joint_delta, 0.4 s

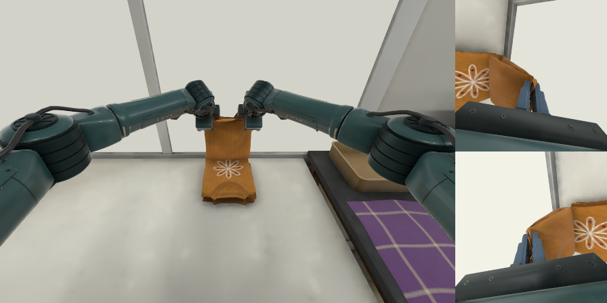R joints 91 11 -91 53 -125 55 144, 749 -74 994, 75 3 -66, -66 1 -75, 7. L joints 92 9 -93 52 -123 55 145, 748 66 992, 74 -2 -67, 67 0 74, 7. Torso joints 357. Base. Head 0 35. Camera 117 0 1302, 82 0 -57, 0 -100 0

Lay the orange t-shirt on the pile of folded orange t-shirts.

R492504496512487497515498 L493507496515488497515498
